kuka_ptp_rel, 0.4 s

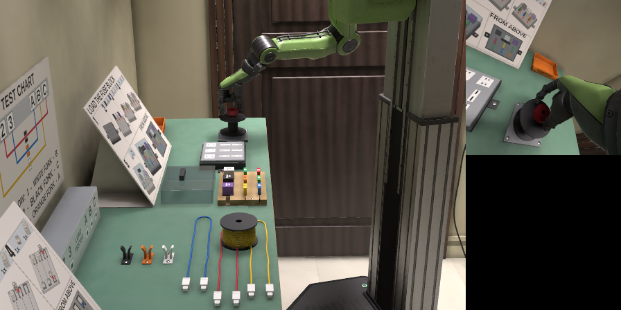R joints -24 30 121 -68 49, 353 -317 893, -1 0 -100, 87 -49 0, 12, tips -5 28 125, 35 65 126, 6 44 70, -10 41 62. Torso joints 835. Base. Camera 792 1608 1527, -21 -91 -37, -97 23 -2

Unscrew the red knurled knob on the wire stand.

PTP_REL {A1 0.03, A2 0.02, A3 -0.06, A4 0.03, A5 0.01}
GRIP(22.1)
SET_thumb({thumb_x 20.2, thumb_y -3.2, thumb_z 0.1})
SET_index({index_x -18.2, index_y 3.2, index_z -0.3})
